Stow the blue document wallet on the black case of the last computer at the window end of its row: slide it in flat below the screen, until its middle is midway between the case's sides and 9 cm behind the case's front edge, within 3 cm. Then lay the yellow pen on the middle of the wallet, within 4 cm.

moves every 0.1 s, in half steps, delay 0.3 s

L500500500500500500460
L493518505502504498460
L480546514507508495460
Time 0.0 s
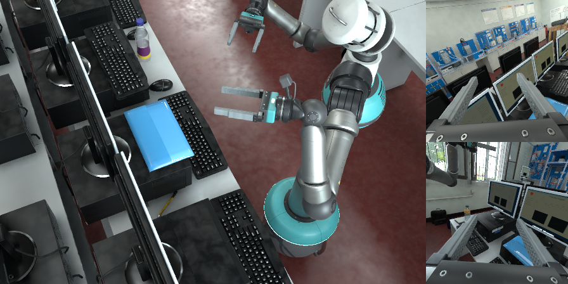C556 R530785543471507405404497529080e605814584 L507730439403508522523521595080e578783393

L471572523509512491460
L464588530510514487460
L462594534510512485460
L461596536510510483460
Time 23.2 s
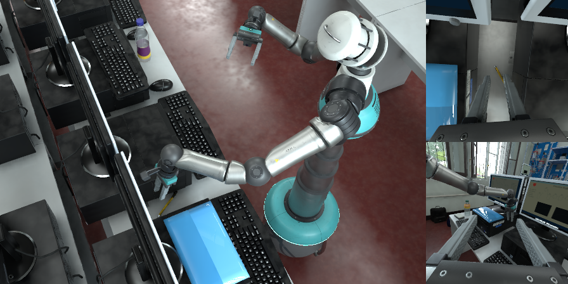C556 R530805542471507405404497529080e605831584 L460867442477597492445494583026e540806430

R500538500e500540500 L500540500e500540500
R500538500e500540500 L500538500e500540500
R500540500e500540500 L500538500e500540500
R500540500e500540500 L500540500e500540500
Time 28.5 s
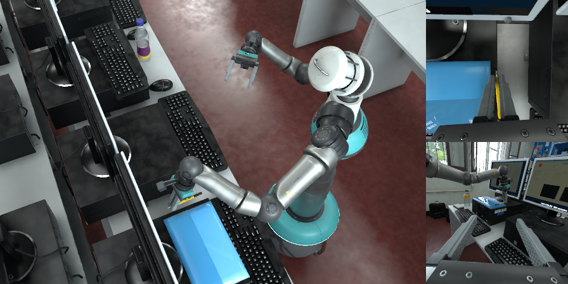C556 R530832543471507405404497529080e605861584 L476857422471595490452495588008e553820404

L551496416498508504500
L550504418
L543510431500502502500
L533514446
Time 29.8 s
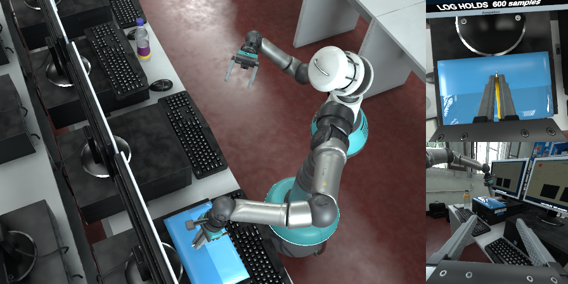C556 R530832543471507405404497529080e605861584 L495858391468594491458494590008e580790390

L500520496
hold
L500506498500500498500
hold
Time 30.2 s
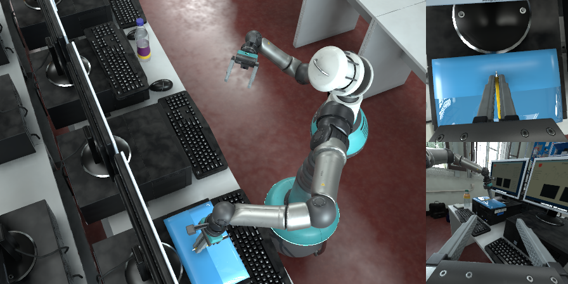C556 R530832543471507405404497529080e605861584 L495865390468594491458494590008e580791390

hold
L500502500
L500498500500500500517
hold
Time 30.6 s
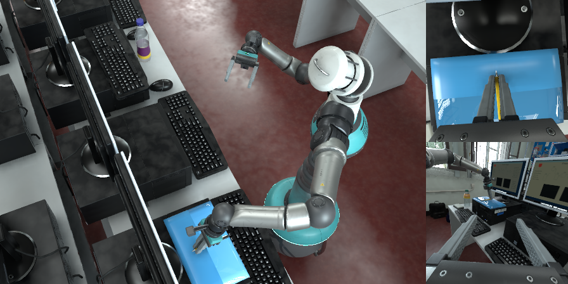C556 R530832543471507405404497529080e605861584 L495865390468594491457494590008e580791390

hold
hold
L500494500
L504474502
L507450505500500500540
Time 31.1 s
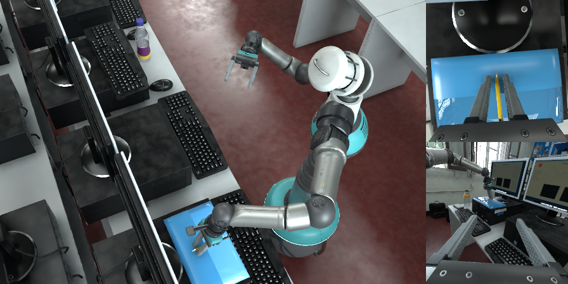C556 R530832543471507405404497529080e605861584 L495865390468595491457494590025e580791390

L519432512500500500540
L532424522500502498540
L545428530500502496540
L550438534500502496536
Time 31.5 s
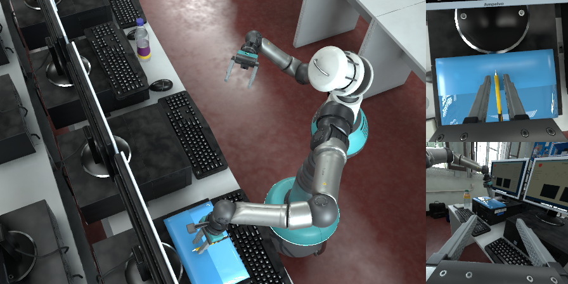C556 R530832542471507405404497529080e605861584 L497855391468594491457494590035e583787391

L544456532
L535470524502502498500
L521486513
hold
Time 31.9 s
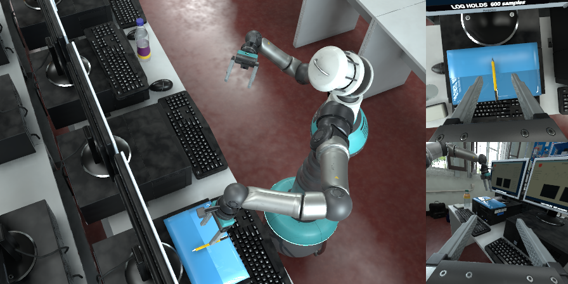C556 R530832543471507405404497529080e605861584 L506842397470595492458495591067e592778392

hold
hold
L500500500
hold
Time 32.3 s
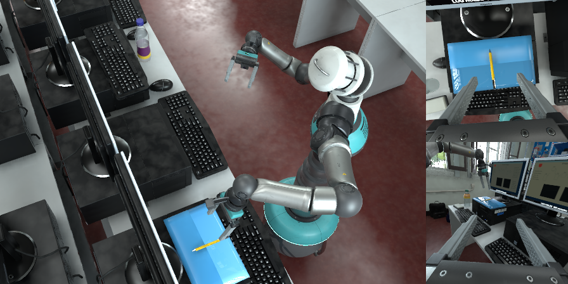C556 R530832543471507405404497529080e605861584 L510839400470595493459494591080e594777392

hold
hold
hold
hold
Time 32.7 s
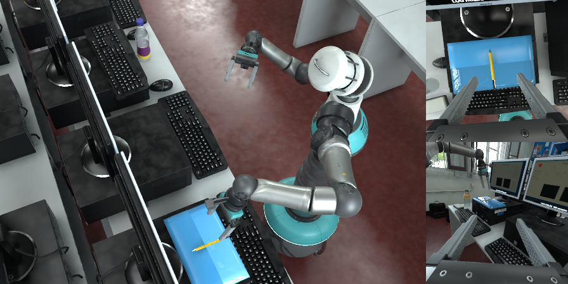C556 R530832543471507405404497529080e605861584 L510839400470595493459494591080e594777392

hold
hold
hold
hold
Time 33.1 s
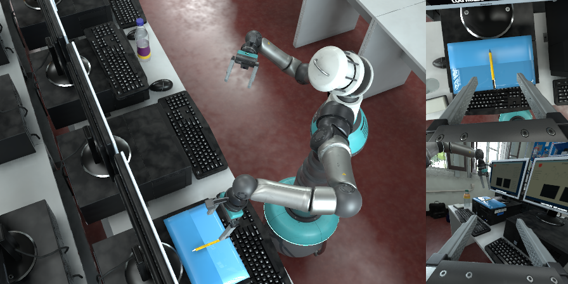C556 R530832543471507405404497529080e605861584 L510839400470595493459494591080e594777392

done
